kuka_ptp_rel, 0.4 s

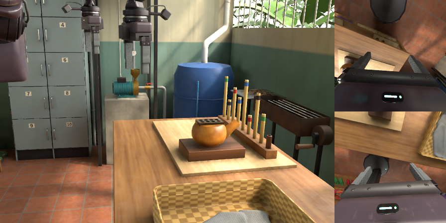R joints -11 134 21 119 -70 39 139, 400 -317 326, 0 0 -100, 0 -100 0, 110. L joints 165 14 -134 121 -35 53 -165, 371 60 351, 0 0 -100, 0 100 0, 110. Torso joints 749. Base. Camera 74 -1140 431, 44 86 -26, 89 -46 1

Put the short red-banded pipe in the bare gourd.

R: PTP_REL {A1 0.13, A2 -0.02, A3 0.03, A4 0.11, A5 -0.05, A6 0.00, A7 0.06}
L: PTP_REL {A1 0.17, A2 0.22, A3 0.11, A4 0.35, A5 -0.02, A6 -0.09, A7 0.15}
SET_base({forward 21.1, left -19.1, turn_left -8.71})
